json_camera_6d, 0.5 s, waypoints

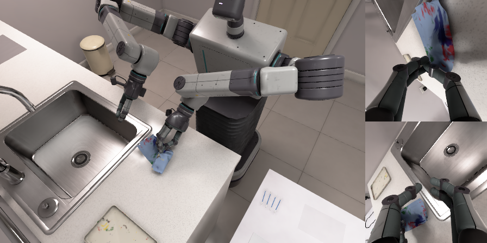R -230 -20 841, -44 85 29, -22 -41 88, 16, tips 0 -17 145, 12 16 146, -12 16 147. L -74 97 821, -52 84 14, 68 31 66, 0, tips 0 3 146, 12 -2 147, -12 -6 147. Camera 760, -4 -60 -80
{"right": {"position": [-0.230, -0.020, 0.841], "rotation": [-0.871, -0.322, -0.371, -0.223, -0.414, 0.882], "gripper": 0.016, "thumb": [0.000, -0.017, 0.145], "index": [0.012, 0.016, 0.146], "middle": [-0.012, 0.016, 0.147]}, "left": {"position": [-0.074, 0.097, 0.821], "rotation": [-0.514, -0.442, 0.735, 0.683, 0.307, 0.663], "gripper": 0.000, "thumb": [0.000, 0.003, 0.146], "index": [0.012, -0.002, 0.147], "middle": [-0.012, -0.006, 0.147]}}

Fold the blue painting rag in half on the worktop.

{"right": {"position": [-0.230, -0.020, 0.841], "rotation": [-0.871, -0.322, -0.371, -0.223, -0.414, 0.883], "gripper": 0.016, "thumb": [0.000, -0.017, 0.145], "index": [0.012, 0.017, 0.147], "middle": [-0.012, 0.016, 0.147]}, "left": {"position": [-0.062, 0.108, 0.760], "rotation": [-0.695, -0.701, 0.159, 0.260, -0.039, 0.965], "gripper": 0.000, "thumb": [0.000, -0.008, 0.139], "index": [0.012, 0.007, 0.142], "middle": [-0.012, 0.004, 0.143]}}
